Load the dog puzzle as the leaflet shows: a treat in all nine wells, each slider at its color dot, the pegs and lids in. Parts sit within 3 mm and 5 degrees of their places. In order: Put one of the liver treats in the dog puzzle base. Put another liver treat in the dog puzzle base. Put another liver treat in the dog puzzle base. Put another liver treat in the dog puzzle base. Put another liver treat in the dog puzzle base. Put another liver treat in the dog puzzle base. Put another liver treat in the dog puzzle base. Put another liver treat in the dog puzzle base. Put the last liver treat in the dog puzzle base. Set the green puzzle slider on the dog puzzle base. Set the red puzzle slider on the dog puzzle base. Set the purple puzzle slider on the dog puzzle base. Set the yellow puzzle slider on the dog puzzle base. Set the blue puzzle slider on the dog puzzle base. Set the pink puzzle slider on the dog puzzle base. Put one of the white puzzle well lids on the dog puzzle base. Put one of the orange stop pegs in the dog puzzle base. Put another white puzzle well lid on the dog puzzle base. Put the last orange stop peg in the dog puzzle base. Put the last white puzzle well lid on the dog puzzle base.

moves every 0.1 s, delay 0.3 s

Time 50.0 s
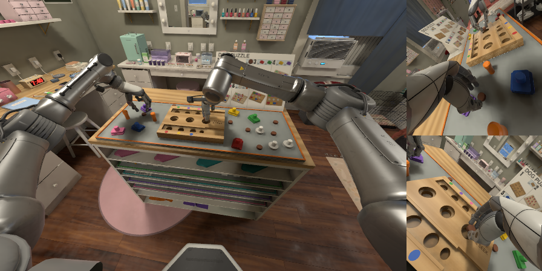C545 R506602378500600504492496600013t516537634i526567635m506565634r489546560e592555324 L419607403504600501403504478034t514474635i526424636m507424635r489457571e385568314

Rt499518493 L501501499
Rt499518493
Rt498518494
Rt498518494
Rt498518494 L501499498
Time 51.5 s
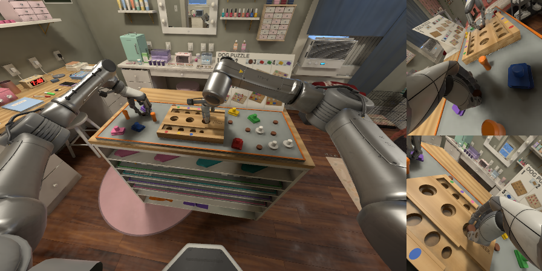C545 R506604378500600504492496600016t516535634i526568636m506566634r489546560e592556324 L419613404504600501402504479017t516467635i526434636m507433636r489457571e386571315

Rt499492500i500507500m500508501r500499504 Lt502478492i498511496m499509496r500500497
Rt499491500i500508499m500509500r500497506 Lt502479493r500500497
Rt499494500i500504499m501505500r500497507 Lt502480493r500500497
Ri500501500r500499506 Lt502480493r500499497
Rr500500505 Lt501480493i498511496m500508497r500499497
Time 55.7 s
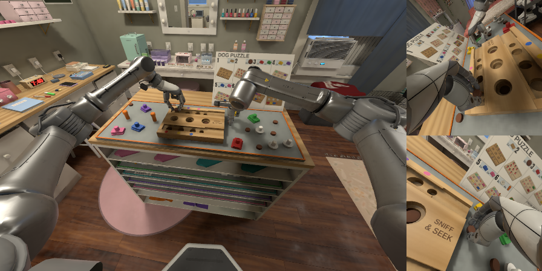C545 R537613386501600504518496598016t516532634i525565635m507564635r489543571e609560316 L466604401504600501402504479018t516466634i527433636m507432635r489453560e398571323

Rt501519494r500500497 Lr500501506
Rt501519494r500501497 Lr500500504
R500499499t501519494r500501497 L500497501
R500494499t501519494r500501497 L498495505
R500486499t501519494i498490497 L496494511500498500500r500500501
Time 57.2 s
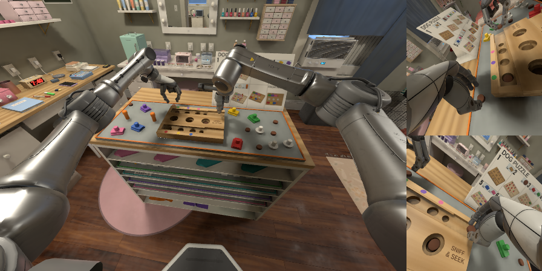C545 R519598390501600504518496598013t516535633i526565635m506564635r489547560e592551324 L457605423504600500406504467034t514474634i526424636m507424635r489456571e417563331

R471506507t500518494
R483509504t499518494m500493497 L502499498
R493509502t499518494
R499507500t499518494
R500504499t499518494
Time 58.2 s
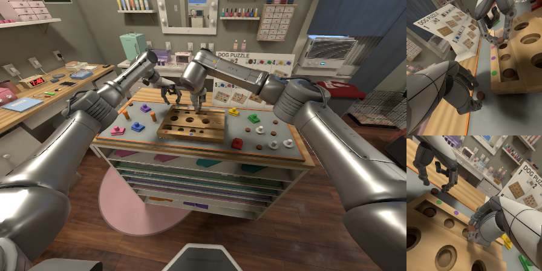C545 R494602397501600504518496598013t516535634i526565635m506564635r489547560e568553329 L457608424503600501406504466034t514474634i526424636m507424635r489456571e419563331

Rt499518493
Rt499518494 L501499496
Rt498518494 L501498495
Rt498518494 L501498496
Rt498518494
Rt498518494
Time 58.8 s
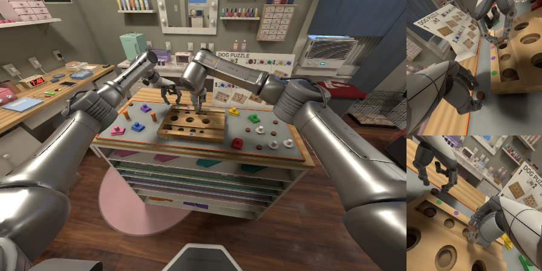C545 R494602397501600504518496598013t516535633i526565635m506564635r489547560e568553329 L457608424503600501406504466034t514474634i526424636m507424635r489456571e418563331

Rt498518494
R502500498t498518494
R502501497t498518494m500493498
R502502497t498518494
R501503498t498517495i498490497m500494498
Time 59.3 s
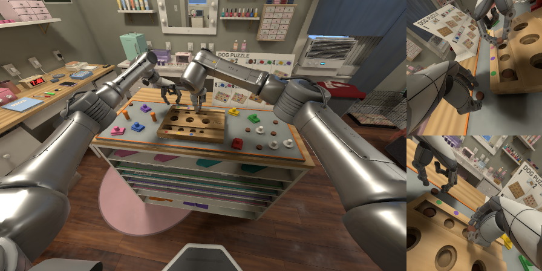C545 R494602397501600504518496598013t516535633i526565635m506564635r489547560e568553329 L457608423503600501406504466034t514474634i526424636m507424635r489456571e417563331

Rt499508498i499496499m500497499
R500502499t500500499i500501500m500500499
Rt500499500m500501500
Ri500501500
Rm500501500
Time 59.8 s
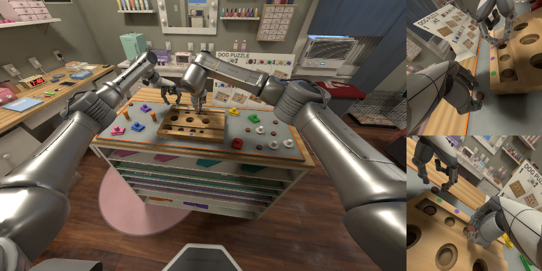C545 R495603397501600504518496598014t516534634i526565635m507564635r489547560e568554329 L457608423503600501406504466034t514474634i526424636m507424635r489456571e418563331

Rt500499500i500502500m500502500
Rt499495499i500507499m500507499r500499502
Rt499491500i500510500m500510500r500498505
Rt499494500i500507500m500508500r500499506
Rt500498501r500499506
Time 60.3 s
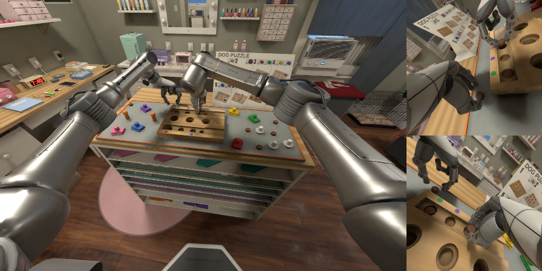C545 R495604397501600504518496598019t515532634i526568635m507567635r489547560e568554329 L457608423503600501406504466034t514474634i526424636m507424635r489456571e418563331

Rr500499505 L501499498500501500500
Rr500498504 L501499499500505500500
Rr500499503 L502498499501509500500
L502500498501508500500
L502502496500505500500t500499501i500503500m500501501
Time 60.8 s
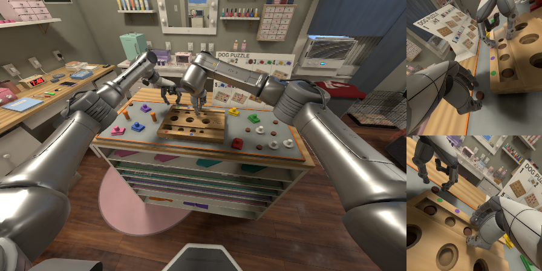C545 R495604397501600504518496598034t514525634i526576635m507576635r489544569e568554329 L457608424504600501405504468034t514474634i526424636m507424635r489456571e418563331

L502507495t501496501i500506500m500505501e534488505
L502510494500501501500t501492500i500509500m500508500e522496502
L501508494t502490500i500506500e506505499
L500504494t501495500i500506500m500506500e496508498
Lt500501500i500502500m500505500e495507498
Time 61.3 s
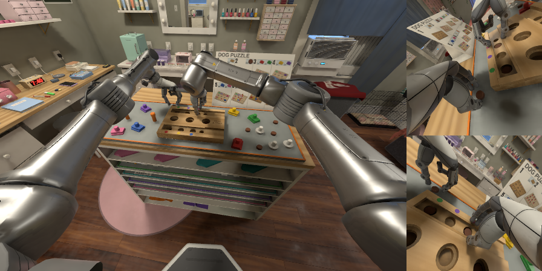C545 R495604397501600504518496598034t514526634i526576635m507576635r489544571e568554329 L458611424505600501403505478028t515472635i526428636m507427636r489456571e433556335

Lt500496499i499505499m500502499
Lt501486495i499507497m500504497r500500497
Lt502478493i498510496m500506496
R502498499 Lt502479493r500500497
R503497498 L501496495t501484495m500505498r500500497
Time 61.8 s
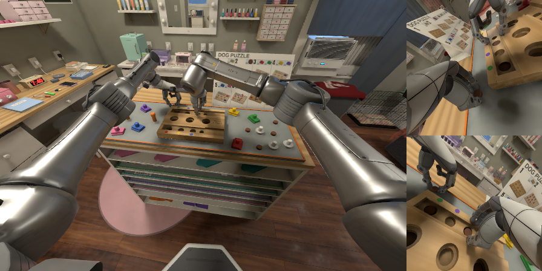C545 R495604397501600504518496598034t514526634i526576635m507576635r489544571e568554329 L458613424504600501403504478017t516467634i526434636m507435635r489456571e433558335

R505496497 L502492494t501488497i499509498m500504499r500500497
R511495494500499500500 L502484493t500488497r500500497e487506498
R517495491 L502478490500499500500t500488496r500499497
R523496489500498500500 L502477483500498500500t501486495i498510497r500499497
R526496488500497501500 L504479476500498499500t501484495m499505498r500499497
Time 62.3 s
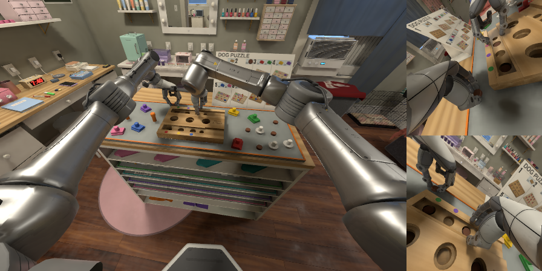C545 R496603396501600504518496598034t514526634i526576635m507576635r489544571e569554329 L458611424504600501403504478014t516464634i526433636m507436634r489456566e434557334

R532497486500496501500e536505492 L506481468500497499500t501481493i497512495m499507497r500499497
R542498482499495500500e546505488 L509483457500495499500t501481493
R549498479499493500500e553504483 L511486447500495499500t501480493i498514495m500507497r500499499
R552498477499493500500e555504478 L511490442499495499500t501480494
R552499478499493500500 L511494446498495499500t501481494e471519478
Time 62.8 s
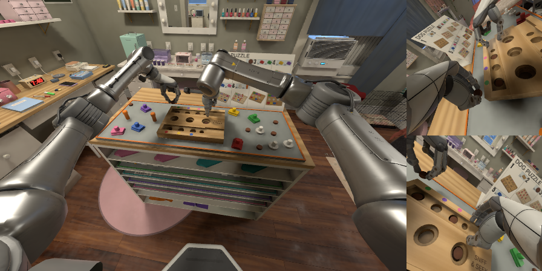C545 R510602390500600505513495599034t514526634i526576635m507576635r489544571e584554326 L460601414503600502404503473013t516464634i526433636m506437634r489454561e411567328

R552499478499493500500 L509498455498496499500t501480494
R552502478499493500500 L507504466t501481493i497513496m500506498
R550502480499493500500 L504507480499499499500t501481493
R546504481499494500500 L503509490t501483494m500505498
R538507484499496500500 L501508496t500485495i497512496
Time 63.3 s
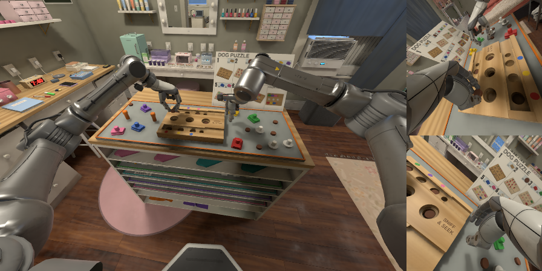C545 R536601379500600505500495600034t514526634i526576635m507576635r489544571e612555314 L464597388503600502406504465012t516464634i527434635m507437634r489454561e390577316

R528510488499497500500 L500505498t500490497i498510497m500502499
R515511492 Lt500490497
R506510496 Lt500490497
R502507498 Lt500489497i498509497
R500504499 Lt500489497m500502500
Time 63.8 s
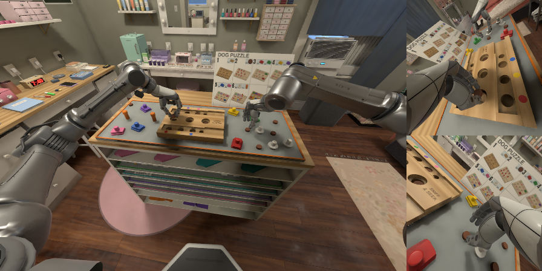C545 R555605371500600504491496600034t514526634i526576635m507576635r489544571e632554298 L465601384504600502407504464013t516464634i526434636m507436635r489454561e387581313

Lt500489497
R500500499 Lt500489496
Lt500489496
Lt500489497m500501499
Lt500488497m500502499
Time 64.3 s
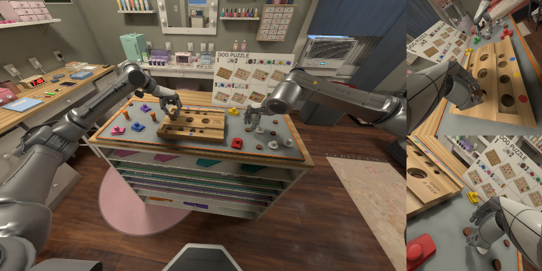C545 R556608371500600504491496600034t514526634i526576635m507576635r489544571e633556296 L465601384504600501407504465014t516465634i526434636m507436635r489454561e387581313

Lt500487496i498510497
R499499499 L499499500t500486496
R498499499 L499499501t500487496
Lt500487496
Lt500488496
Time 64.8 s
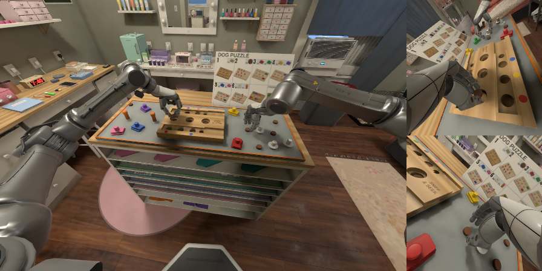C545 R556608371500600504491496600034t514526634i526576635m507576635r489544571e633556296 L465601384504600501407504465013t516465634i526434636m507436635r489454561e387581313

Lt500488496
Lt500488497
R500500499 L499501499t500488497
R499503499501501500500t500501500 L499503500t500488496
R498507499t501504500i500497500m500497500 L499504500t500488496
R499511499t501507500i500493500m500493500 L500504500t500489497i498509497m500501500
R500510499t502510500i500490500m500490500 L500503499t500495499i499505499
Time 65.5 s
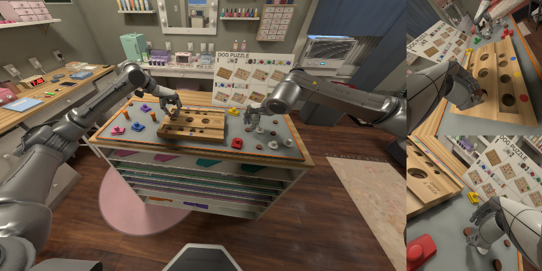C545 R556608371500600504491496600034t514526634i526576635m507576635r489544571e633556296 L465601385504600501407504465014t516465634i526434636m507436635r489454561e387581313

R500507499t500501500i500495500m500496500 L500502499t500500501i500501500m500500499
R500503499t500506498i499498499m500498499r500500499 L500501499t500501500i500499500m500499500
Rt501514496i499495498m500495498r500500497
Rt502521493i498491497m499491496 Lt500500499i500499499m500498500
Rt501519494r500500497 Lt500501500i500498500m500498500
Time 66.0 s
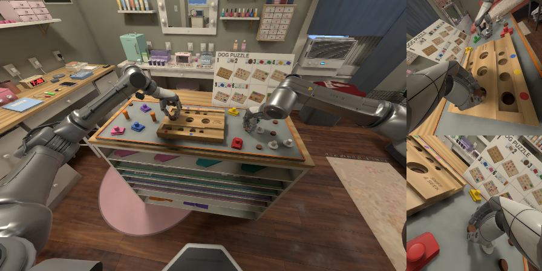C545 R556613371500600504492496600018t516533634i526568635m507568635r489544571e632558297 L464603385504600501407504465015t516466635i526433636m507436635r489454561e387582313

Rt501518494i499491497m500491496r500500497 Lt499505500i500494500m500493500r500500501
Rt501517494m500492497r500500497 Lt499509500i499492500m500491501r500502505
Rt501517494r500500497 Lt498510499m500492500r500503507
Rt501517494r500501497 Lt499508499i499497499r500502507
Rt500517495r500501497 Lt500503500r500501505
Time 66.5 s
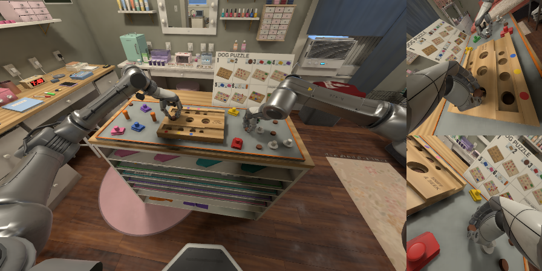C545 R556613371500600504492496600014t516537633i525567635m506567634r489544567e632558297 L465604385504600501407504465021t516468634i527430636m507432635r489454561e387582313

R500499499t500517495r500501497 L499498499t500498500r500500504
R500497499t500517495r500501498 L499496499
R499491499t500517494r500501498 L496493501i500501500
R497482499t500517494r500501499 L491490504500499500500
R487476497t500517494r500501499 L483489509500496500500
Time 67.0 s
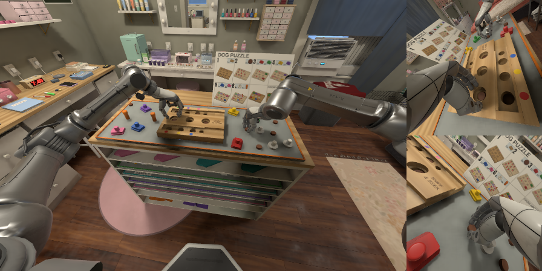C545 R556613371500600504492496600013t516537633i526567634m506567634r489545562e632558297 L464604385504600501407504465037t514477634i525424635m507424635r489457570e387582313

R473474496t500517494 L474490514500493500500
R459477494t500517494 L464493519500489500500
R449482493t500517494 L457495524500485500500
R444488492t500517494 L454497525501483500500
R443492492t499517494 L453498526501482501500
